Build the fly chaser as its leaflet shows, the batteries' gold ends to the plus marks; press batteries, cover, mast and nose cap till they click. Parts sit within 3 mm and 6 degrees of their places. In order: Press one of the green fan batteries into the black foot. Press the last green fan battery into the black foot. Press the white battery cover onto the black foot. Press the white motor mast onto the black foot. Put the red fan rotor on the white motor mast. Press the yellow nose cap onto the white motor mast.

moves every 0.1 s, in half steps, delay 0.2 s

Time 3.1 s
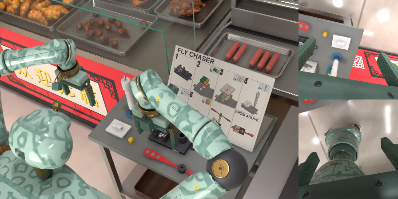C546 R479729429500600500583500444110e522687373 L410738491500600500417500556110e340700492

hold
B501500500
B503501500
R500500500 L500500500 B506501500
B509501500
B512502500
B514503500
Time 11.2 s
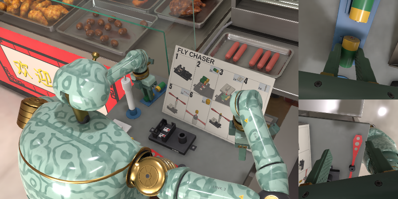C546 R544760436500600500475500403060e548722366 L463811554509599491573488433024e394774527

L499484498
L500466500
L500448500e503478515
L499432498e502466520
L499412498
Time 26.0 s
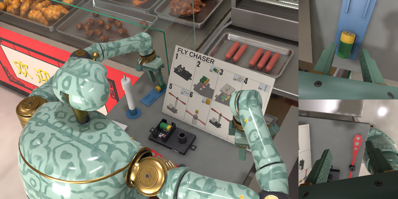C546 R544760436500600500475500403060e548722366 L474805570517597485427523565042e407738538

L502518496
L499504498
hold
hold
L500500500500500500460
L499500498500500500460
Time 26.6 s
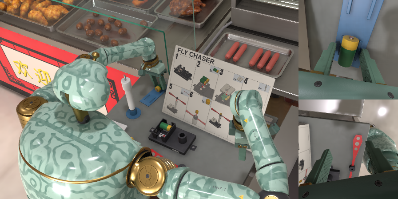C546 R544760436500600500475500403060e548722366 L475810569517597485428523566042e409741536

L500498497500500500472
hold
L500490500502502499500
L500474500502506499500
L499456498505518497500e488468511
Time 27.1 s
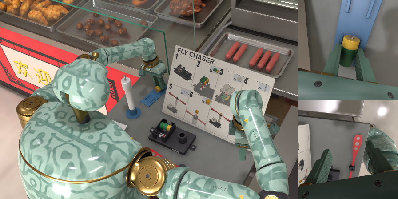C546 R544760436500600500475500403060e548722366 L476810569516597485428522566024e408741537

L498440494511538495500
L496432488514554492500
L497432482516564491500
L497438475518570490500
L495444469519570492500
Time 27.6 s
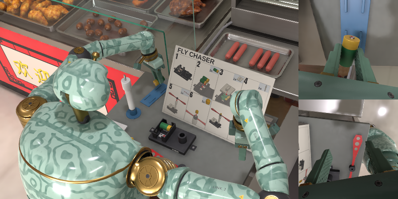C546 R544760436500600500475500403060e549722366 L475796567517598489455518588024e402731540

L496450466520570493500
L495454465518572495500e479478505
L494462463518572495500e482480505
L494466460519570496500
L494470460519570499500
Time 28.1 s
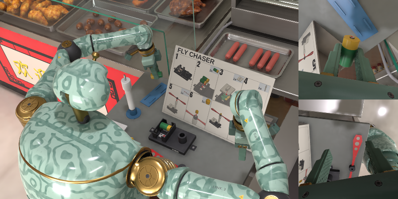C546 R544760436500600500475500403060e548722366 L474782558517598495523501597024e394725542

L496470459519570499500
L496474459519572499500
L495478457520572501500
L495482457520570501500
L496486456518570502500
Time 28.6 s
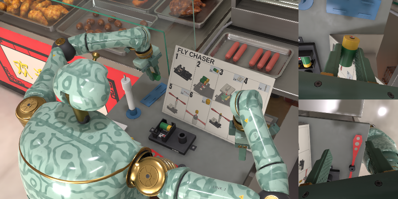C546 R544760436500600500475500403060e549722366 L473774547517598502580485558024e391724543

L496490456520570503500
L499490457520572503500
L498494455521572505500
L499500454519570506500
L501504453519570506500
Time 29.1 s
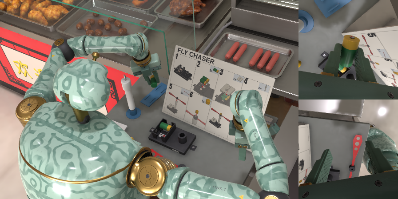C546 R544760436500600500475500403060e549722366 L472771535518598509598483490024e392725543

L499506454520570508500
L501508456521570509500
L502512454521570509500
L504518453520570511500
L504522453520570511500
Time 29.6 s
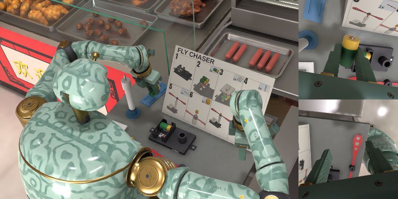C546 R544760436500600500475500403060e549722366 L473773523518597516569499428024e397729541

L504524453520570511500
L504526453519568513500
L504530451520568515500
L505536448520568515500
L504542451519564513500
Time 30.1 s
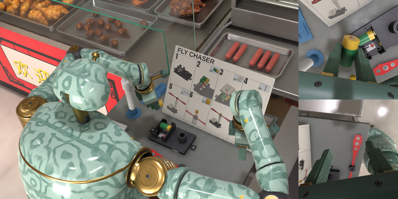C546 R544760436500600500475500403060e549722366 L475781510518596522507521403024e406735538

L503548456518560515500e531548478
L503550466515550511500
L502546482510532508500
L500532493505516504500
L499514498501506502500
